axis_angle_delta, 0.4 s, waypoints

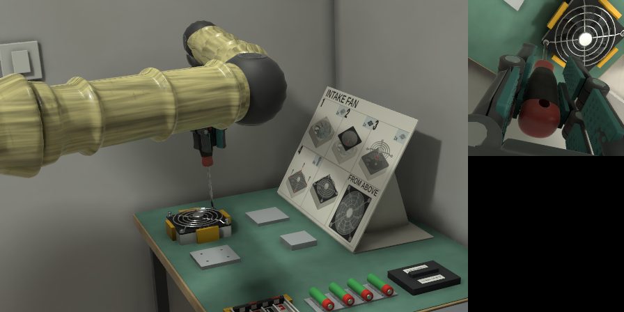R 800 221 196, 0 1 -100, -100 -7 -1, 31. Base. Camera -109 -1119 631, 57 78 -28, 80 -60 -6

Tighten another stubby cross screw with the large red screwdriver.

position: -0.5 0.0 -0.1; rotation: 0.00 0.01 -1.00 42.2; gripper: 0.0
base: 0.0 0.0 0.0
